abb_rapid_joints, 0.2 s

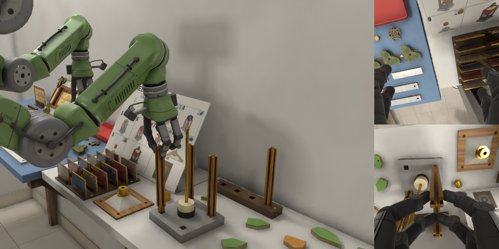R joints -16 -27 67 84 119 150 35, 446 -93 205, 18 5 -98, -17 99 2, 11, tips 18 -13 146, 18 14 146, -18 6 143, -18 -5 143. L joints 36 -38 93 61 71 -160 124, 359 401 224, 0 0 -100, 0 -100 0, 126, tips 18 74 147, 18 -74 147, -18 -74 147, -18 74 147. Torso joints 831. Base. Camera 60 -925 561, 45 84 -30, 88 -47 1
T_ROB_R: MoveAbsJ [-15.8,-26.8,66.6,84.5,118.7,149.7,34.7], vmax, fine, tool0;
T_ROB_R: g_MoveTo 11.1;
T_ROB_R: Set_thumb [18.0,-13.4,145.6];
T_ROB_R: Set_index [18.4,13.8,146.0];
T_ROB_R: Set_middle [-18.4,5.7,143.0];
T_ROB_R: Set_ring [-18.4,-5.2,142.7];
T_ROB_L: MoveAbsJ [36.1,-37.8,93.4,61.4,70.6,-160.0,124.4], vmax, fine, tool0;
T_ROB_L: g_MoveTo 126.1;
T_ROB_L: Set_thumb [18.4,74.0,146.6];
T_ROB_L: Set_index [18.4,-74.1,146.5];
T_ROB_L: Set_middle [-18.4,-74.1,146.5];
T_ROB_L: Set_ring [-18.4,74.1,146.5];
Set_torso [830.9];
Set_base [0.0,0.0,0.0];

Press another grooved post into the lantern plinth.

T_ROB_R: MoveAbsJ [-15.8,-26.3,64.9,85.2,119.6,148.6,35.7], vmax, fine, tool0;
T_ROB_R: g_MoveTo 0.0;
T_ROB_R: Set_thumb [19.0,-0.4,139.6];
T_ROB_R: Set_index [17.4,-6.2,137.0];
T_ROB_R: Set_middle [-18.4,-6.0,136.7];
T_ROB_R: Set_ring [-18.4,6.3,136.5];
T_ROB_L: MoveAbsJ [36.1,-37.7,93.4,61.4,70.6,-160.0,124.4], vmax, fine, tool0;
Set_base [-0.1,0.0,0.0];
